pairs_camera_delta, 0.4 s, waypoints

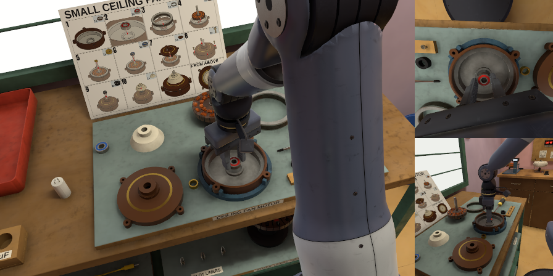R 60 49 789, 8 68 73, -84 44 -31, 30. Base. Camera 674, -8 -68 -73

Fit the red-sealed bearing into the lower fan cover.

position x=+1 y=+11 z=+13 grip=-30
